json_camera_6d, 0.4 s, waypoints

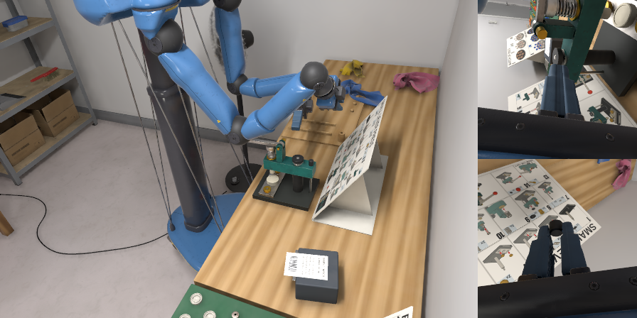R 318 -176 1182, 51 22 83, 19 -97 14, 15. L 203 -116 1311, -24 83 -50, 23 55 80, 0. Base. Camera 1717, -10 -78 -61
{"right": {"position": [0.318, -0.176, 1.182], "rotation": [-0.837, -0.087, 0.540, 0.191, -0.972, 0.139], "gripper": 0.015}, "left": {"position": [0.203, -0.116, 1.311], "rotation": [-0.943, -0.080, 0.322, 0.227, 0.552, 0.802], "gripper": 0.000}, "base": [0.000, 0.000, 0.000]}

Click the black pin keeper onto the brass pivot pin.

{"right": {"position": [0.227, -0.134, 1.126], "rotation": [-0.791, -0.301, 0.532, 0.164, -0.943, -0.290], "gripper": 0.000}, "left": {"position": [0.170, -0.085, 1.282], "rotation": [-0.904, -0.191, 0.382, 0.101, 0.773, 0.626], "gripper": 0.000}, "base": [0.000, 0.000, 0.000]}
